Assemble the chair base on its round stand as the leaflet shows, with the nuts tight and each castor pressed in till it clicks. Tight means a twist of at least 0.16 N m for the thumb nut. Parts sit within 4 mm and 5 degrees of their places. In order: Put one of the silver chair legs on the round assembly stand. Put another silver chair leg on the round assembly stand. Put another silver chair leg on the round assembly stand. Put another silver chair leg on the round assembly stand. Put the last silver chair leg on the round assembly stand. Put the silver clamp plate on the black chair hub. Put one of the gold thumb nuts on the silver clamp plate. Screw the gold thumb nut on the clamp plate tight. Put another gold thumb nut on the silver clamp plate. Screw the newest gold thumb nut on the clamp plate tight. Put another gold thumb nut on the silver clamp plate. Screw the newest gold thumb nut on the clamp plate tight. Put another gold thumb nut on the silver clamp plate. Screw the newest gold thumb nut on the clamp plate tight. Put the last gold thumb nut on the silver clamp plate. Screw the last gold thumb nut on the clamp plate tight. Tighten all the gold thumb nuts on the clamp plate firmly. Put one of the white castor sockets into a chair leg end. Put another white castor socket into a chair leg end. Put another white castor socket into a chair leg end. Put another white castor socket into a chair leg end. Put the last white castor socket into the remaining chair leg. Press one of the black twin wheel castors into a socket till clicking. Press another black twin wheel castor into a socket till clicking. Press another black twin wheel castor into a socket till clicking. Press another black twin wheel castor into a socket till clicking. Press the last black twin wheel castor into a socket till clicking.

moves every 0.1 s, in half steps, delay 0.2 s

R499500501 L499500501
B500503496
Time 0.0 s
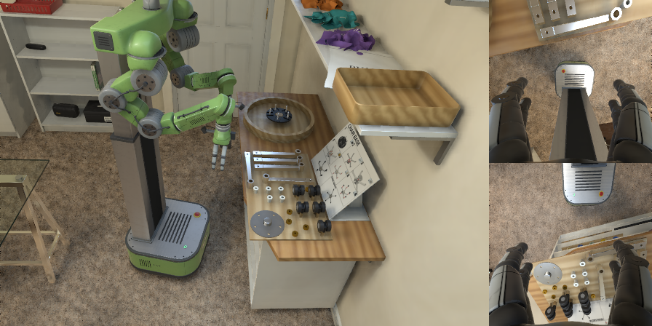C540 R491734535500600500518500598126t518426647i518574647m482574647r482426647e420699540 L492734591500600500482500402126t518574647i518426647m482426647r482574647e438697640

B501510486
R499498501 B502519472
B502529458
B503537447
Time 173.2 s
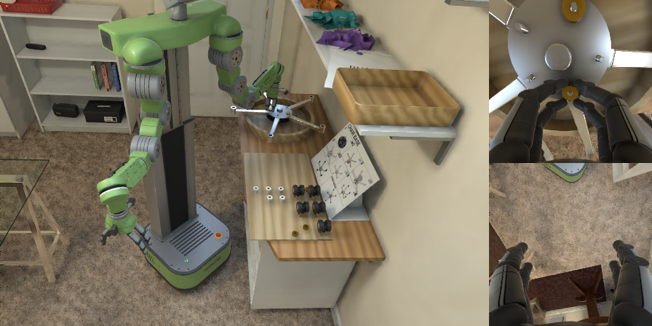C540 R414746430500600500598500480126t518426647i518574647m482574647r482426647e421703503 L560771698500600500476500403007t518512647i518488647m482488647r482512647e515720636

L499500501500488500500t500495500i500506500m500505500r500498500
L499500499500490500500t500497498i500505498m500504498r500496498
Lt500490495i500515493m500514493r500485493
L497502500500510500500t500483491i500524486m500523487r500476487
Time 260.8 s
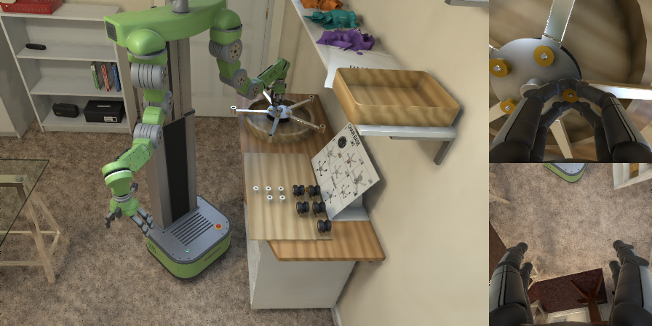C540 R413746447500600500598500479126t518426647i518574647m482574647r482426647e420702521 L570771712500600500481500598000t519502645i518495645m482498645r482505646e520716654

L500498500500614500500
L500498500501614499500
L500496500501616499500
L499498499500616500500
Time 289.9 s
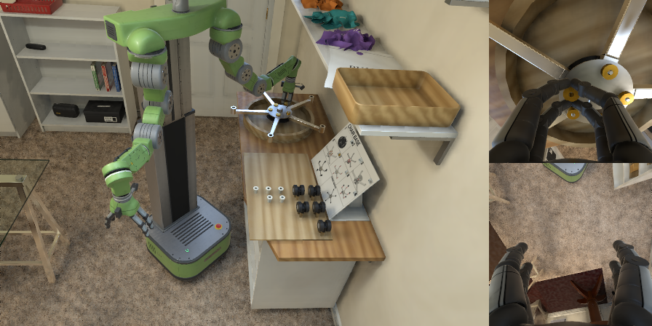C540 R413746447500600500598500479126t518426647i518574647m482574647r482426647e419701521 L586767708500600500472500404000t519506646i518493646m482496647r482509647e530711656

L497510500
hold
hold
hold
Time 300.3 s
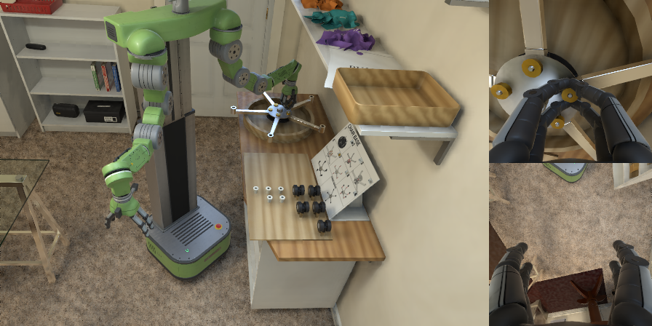C540 R413746447500600500598500479126t518426647i518574647m482574647r482426647e419702521 L586771708500600500599500516000t519503646i518493647m482495646r482506647e529708655

L497498503501616499500
L497498503501614499500e499500499
L497498503500614500500
L497498503500606500500
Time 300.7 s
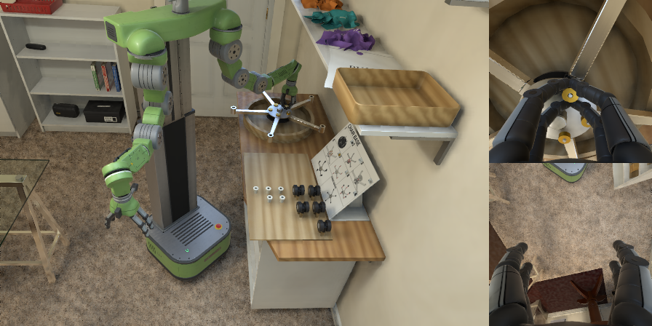C540 R413746447500600500598500479126t518426647i518574647m482574647r482426647e419702521 L586771708500600500576500435000t519504646i518493647m482495646r482506647e529707655

L497498503500566500500
L497498503500524500500
hold
hold
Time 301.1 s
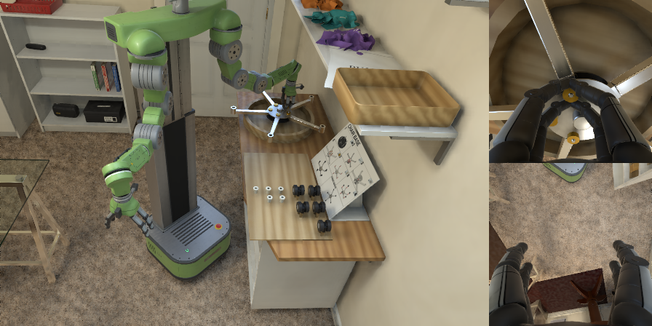C540 R413746447500600500598500479126t518426647i518574647m482574647r482426647e420702521 L586771708500600500524500403000t519502646i518496646m482495646r482507647e529706655

L497498500500508500500i500512494
L497496500500512500500t499496498i500507496m500508496r500490495
L499494501500502500500t499504500i500499499m500499499r500499498
L499492501500482500500t499509501i500493501m500493501r500505500
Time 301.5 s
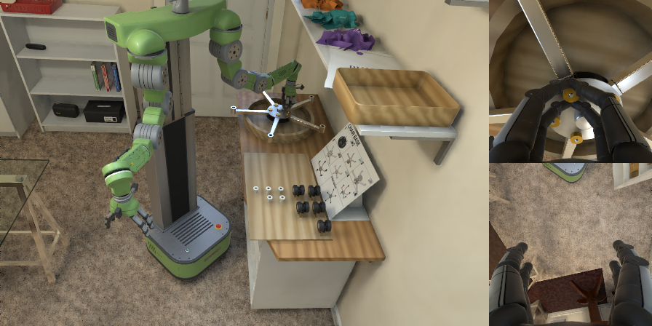C540 R413746447500600500598500479126t518426647i518574647m482574647r482426647e420702521 L586771708500600500519500402000t519503646i518496646m482495646r482507647e530706655

L497492500500442500500t500510501i500491501r500505500
L497494500500406500500t500508501i500491502m500494501
L499498499500390500500t500503500i500496500m500497500r500503500
L499498499501386499500t499500500i500499500
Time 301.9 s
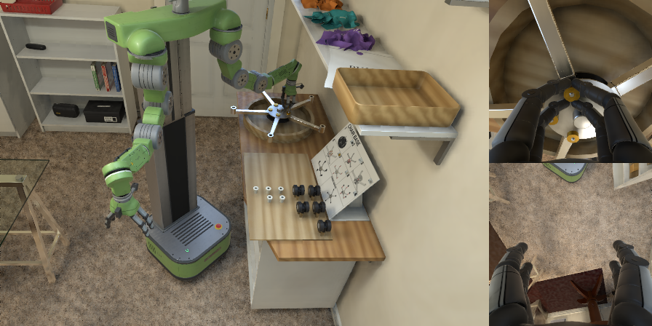C540 R413746447500600500598500479126t518426647i518574647m482574647r482426647e420702521 L586770708500600500547500412005t518511647i518490646m482490647r482511646e530707656

L499500499500386500500t500499500
L499500501500386500500t500499500r500499500
L499498501500384500500r500499500
L496500499500386500500
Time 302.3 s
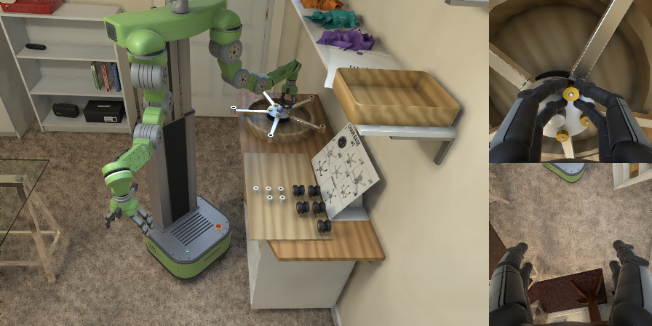C540 R413746447500600500598500479126t518426647i518574647m482574647r482426647e419702521 L586770708500600500597500477009t518513647i518488646m482488647r482513646e530708656

L499498499500386500500m500501500
L499498499500386500500
L499498501500386500500
L497500500500386500500
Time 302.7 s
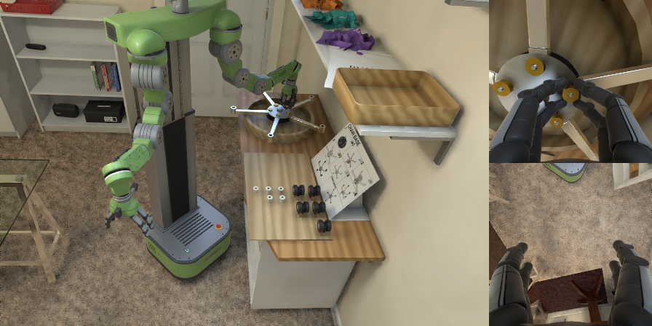C540 R413746447500600500598500479126t518426647i518574647m482574647r482426647e419702521 L586770708500600500580500560009t518512647i518488646m482488647r482512646e530709655

L497498500500386500500
L497498500500386500500
L499498501500386500500
L500498500500386500500
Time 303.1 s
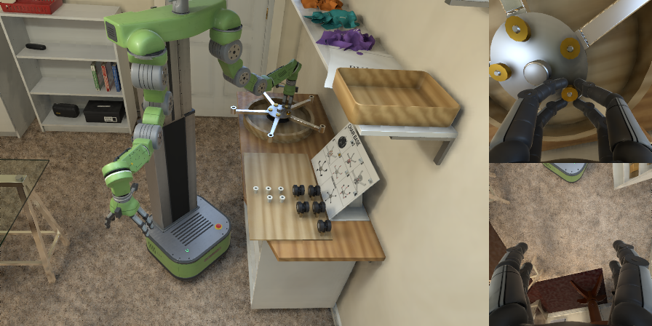C540 R413746447500600500598500479126t518426647i518574647m482574647r482426647e420702521 L586770708500600500507500600009t518512647i518488646m482488647r482512646e529710655

L499498499500386500500
L497498500500386500500
L497498500500386500500
L497498500500386500500
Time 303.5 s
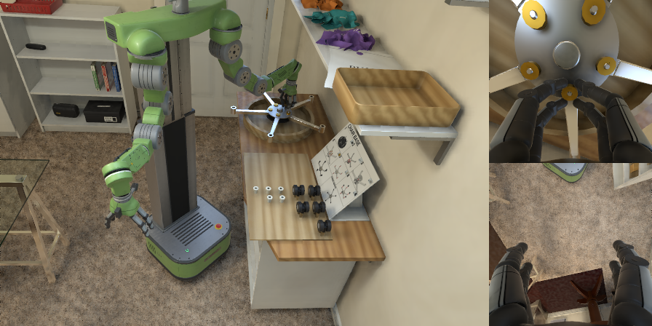C540 R413746447500600500598500479126t518426647i518574647m482574647r482426647e420702521 L586770708500600500428500570009t518512647i518488646m482488647r482512646e530711655

L499498499500386500500
L499500501500386500500
L499500501500386500500
L497498500501386499500
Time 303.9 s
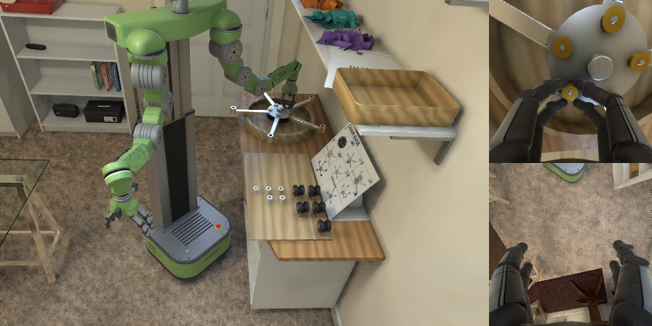C540 R413746447500600500598500479126t518426647i518574647m482574647r482426647e419702521 L586770708500600500400500491009t518512647i518488646m482488647r482512646e530711656

L499496499501386499500
L499498499499394499500
L497498500499434499500t500499500
L497500500500476500500
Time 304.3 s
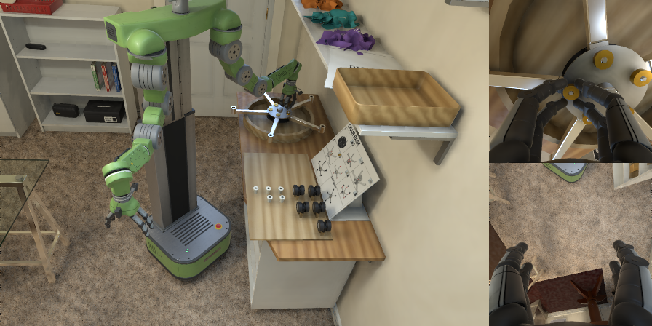C540 R413746447500600500598500479126t518426647i518574647m482574647r482426647e419702521 L586770708500600500441500419009t518513647i518488646m482488647r482512646e530712656

hold
hold
L497502500500492500500t500497500i500502500m500503500r500498500
L497504500500486500500t500495500i500505500m500506500r500495500
